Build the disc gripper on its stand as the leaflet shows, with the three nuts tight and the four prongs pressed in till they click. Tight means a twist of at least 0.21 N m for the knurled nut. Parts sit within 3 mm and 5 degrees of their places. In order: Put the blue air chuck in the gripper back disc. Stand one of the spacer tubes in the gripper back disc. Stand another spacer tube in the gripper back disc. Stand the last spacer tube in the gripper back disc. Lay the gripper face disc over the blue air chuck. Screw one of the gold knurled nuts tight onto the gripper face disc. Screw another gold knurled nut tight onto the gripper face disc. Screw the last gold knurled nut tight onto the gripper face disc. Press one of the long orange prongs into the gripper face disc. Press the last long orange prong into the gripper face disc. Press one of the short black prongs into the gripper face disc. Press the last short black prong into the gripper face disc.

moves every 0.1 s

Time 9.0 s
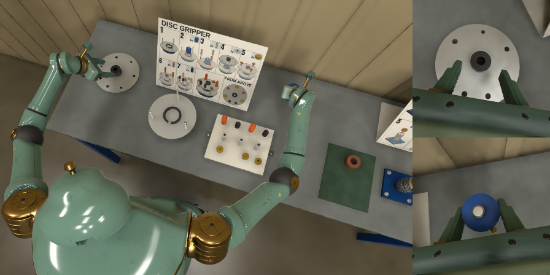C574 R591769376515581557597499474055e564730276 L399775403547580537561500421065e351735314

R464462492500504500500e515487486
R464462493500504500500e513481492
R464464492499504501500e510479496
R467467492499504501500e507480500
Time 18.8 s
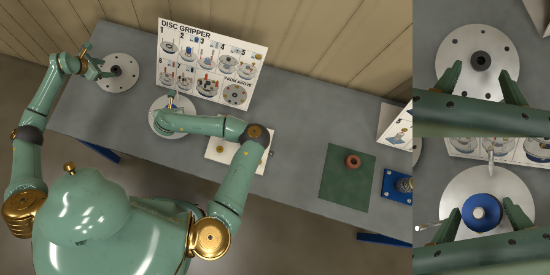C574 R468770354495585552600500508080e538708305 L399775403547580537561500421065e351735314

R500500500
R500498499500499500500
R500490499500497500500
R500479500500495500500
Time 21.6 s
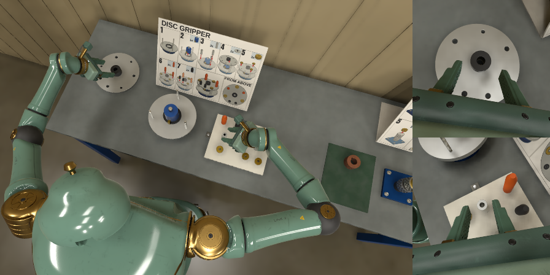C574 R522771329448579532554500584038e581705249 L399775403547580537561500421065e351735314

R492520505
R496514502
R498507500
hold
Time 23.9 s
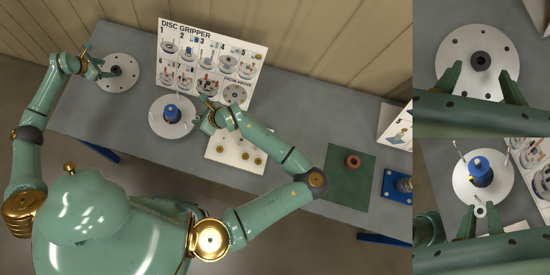C574 R490747338446580527546501589018e572699273 L399775403547580537561500421065e351735314

R455483510500497500500e475489537
R454489510500497501500e474494535
R453495510501497501500e471496534
R454502510501497500500
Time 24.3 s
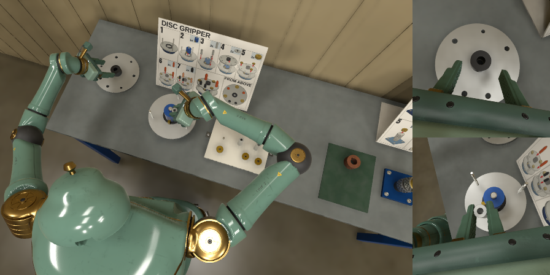C574 R470742343445580524541501591018e561695289 L399775403547580537561500421065e351735314

R457506510500497500500
R466507507500498500500 L500500499
R478505505
R490503502501499501500
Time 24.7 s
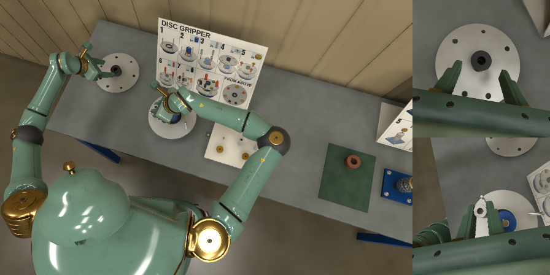C574 R455745346444580522538501592018e549696300 L399775403547580537561500421065e351735314

hold
hold
hold
R492500503
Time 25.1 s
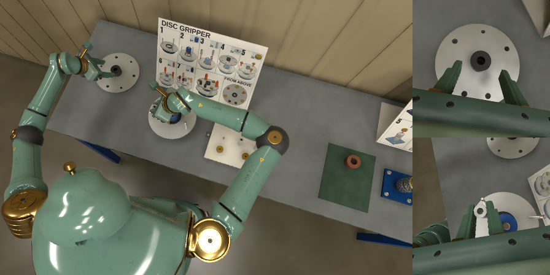C574 R454745346443579522538501593018e548696300 L399775403547580537561500421065e351735314

R484500506
R482501507
R484502506
R490503503
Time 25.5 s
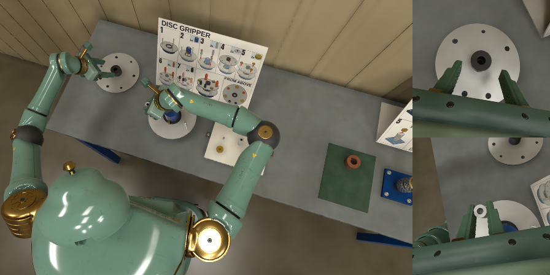C574 R447746349444580522537501593018e542697304 L399775403547580537561500421065e351735314

R497504500
R500504499
R501505499
R500505500
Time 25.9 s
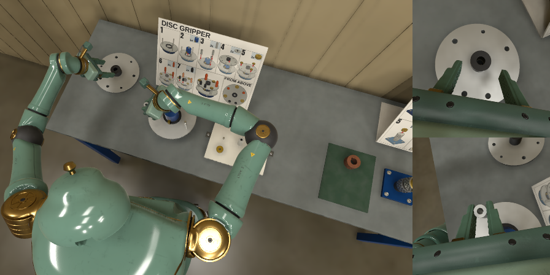C574 R446748350443579522537501593018e541698304 L399775403547580537561500421065e351735314

R500505500
R500503499
hold
hold
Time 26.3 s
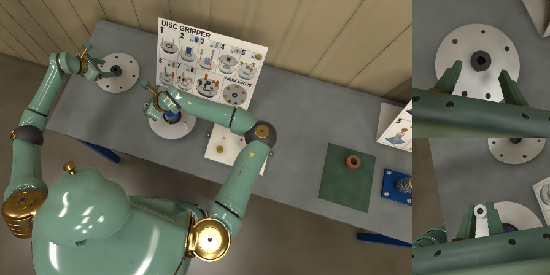C574 R446750350443579522538501593018e541699304 L399775403547580537561500421065e351735314

R500506499
R500514499
R500524500
R500531499
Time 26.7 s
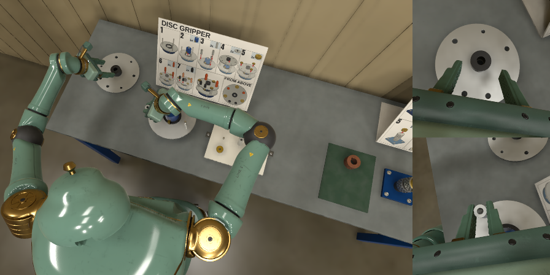C574 R446756350444580522537501593018e541703305 L399775403547580537561500421065e351735314

R500530499
R500524499
R500517499
R500511499500500500520
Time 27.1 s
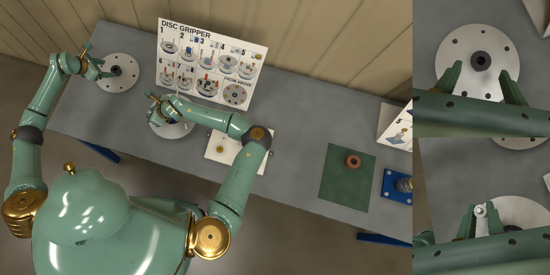C574 R446767350444580522538501593018e540709304 L399775403547580537561500421065e351735314

hold
hold
hold
hold
hold
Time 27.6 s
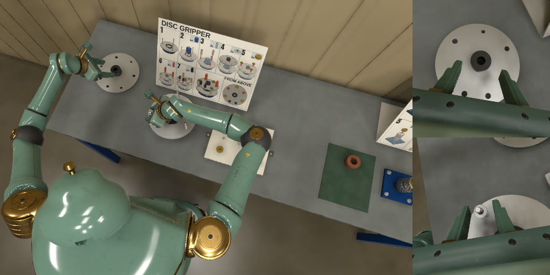C574 R446768350444580522538501593038e540710304 L399775403547580537561500421065e351735314

R506493498500501500500
R512484497500502500500
R520475494500503500500
R528471491500504500500
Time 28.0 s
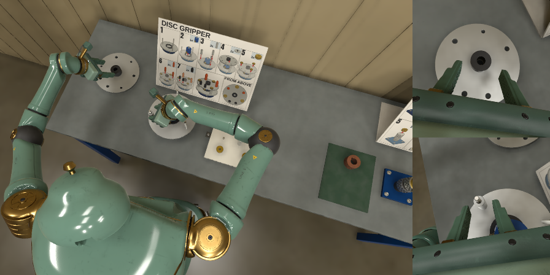C574 R453760348444580524541501591038e545706302 L399775403547580537561500421065e351735314

R536471490500505500500e532480479
R540476489500505500500e534483474
R544485487500505500500e535490469
R546493486500505500500e535495465
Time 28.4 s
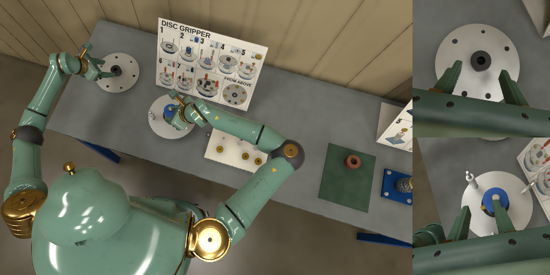C574 R471752342446579529548500588038e560700290 L399775403547580537561500421065e351735314

R547500486499505500500
R546506486499504500500
R546510486500504500500
R546511486500504500500
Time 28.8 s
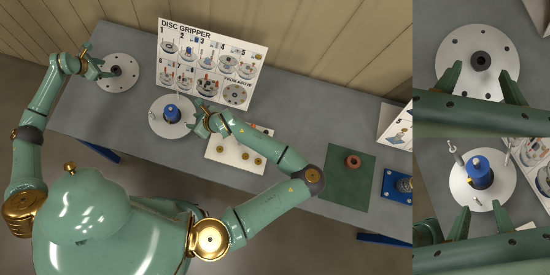C574 R492755337448579533554500584038e572701273 L399775403547580537561500421065e351735314

R547511486500505500500
R546511486500505500500
R546510486500504500500
R546510487499504500500
